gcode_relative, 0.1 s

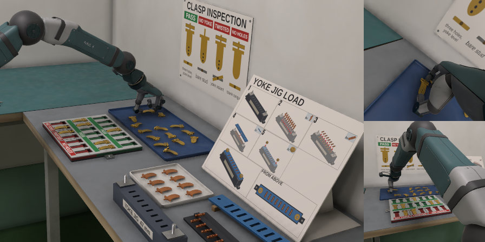R 471 -603 4, 11 5 -99, 39 -92 0, 25, tips 16 19 107, 16 75 107, 6 44 66. Base. Camera -1359 -509 672, 93 -11 -35, -10 -99 6

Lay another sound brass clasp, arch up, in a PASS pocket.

G91 G1 X-5.0 Y8.1 Z7.5 A0.0 B0.0 C0.0 S10.4
